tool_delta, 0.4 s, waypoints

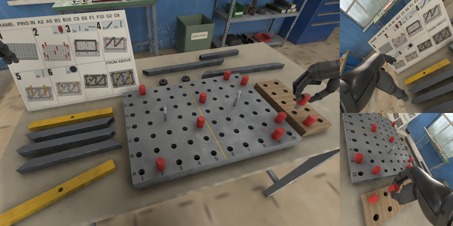R 426 340 373, 0 100 0, -87 0 49, 16, tips 15 32 124, 24 63 125, 6 62 125, -10 42 56, -22 41 51. L -388 210 319, 0 100 0, 29 0 -96, 96, tips 15 12 123, 23 -106 124, 6 -106 125, -10 -41 66, -22 -39 60. Base. Head 0 41. Camera 443, 0 74 67, 100 0 0

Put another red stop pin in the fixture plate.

R570564460501501501486t502519494i498489497m500492497r500500501l501500501 L499501501500500500500t500500500i499500500m500500500r500500500l500500501 B500501500 E501500
